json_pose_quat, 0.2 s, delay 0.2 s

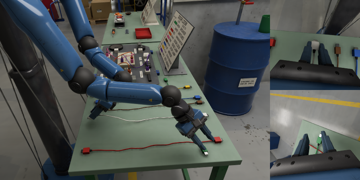R 686 -352 75, 60 -21 -77, -72 -57 -40, 37. L 232 -179 59, -66 -9 -75, -3 100 -9, 23. Base. Camera 469 -830 634, -5 82 -56, 100 4 -4
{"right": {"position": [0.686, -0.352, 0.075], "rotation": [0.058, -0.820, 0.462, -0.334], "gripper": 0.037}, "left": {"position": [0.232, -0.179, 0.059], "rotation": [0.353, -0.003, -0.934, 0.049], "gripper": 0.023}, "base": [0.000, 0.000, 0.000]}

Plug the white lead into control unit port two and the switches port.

{"right": {"position": [0.694, -0.313, 0.070], "rotation": [0.056, -0.851, 0.365, -0.373]}, "left": {"position": [0.248, -0.164, 0.077], "rotation": [0.266, -0.141, -0.942, 0.152], "gripper": 0.000}}
